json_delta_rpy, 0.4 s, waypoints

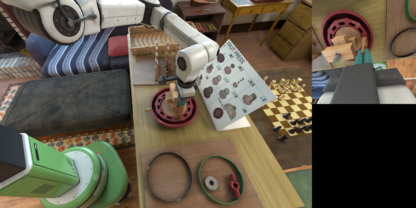R 622 -210 200, 0 0 -100, -43 -90 0, 8. Base. Camera 330 -452 705, 32 48 -82, 82 -57 -1

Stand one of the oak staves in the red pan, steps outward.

{"arm": {"position": {"x": 0.3, "y": 0.4, "z": -17.7}, "rotation": {"roll": -0.4, "pitch": -0.2, "yaw": -0.4}, "grip": 0.00}, "base": {"forward": -0.1, "left": 0.2, "turn_left": 0.0}}
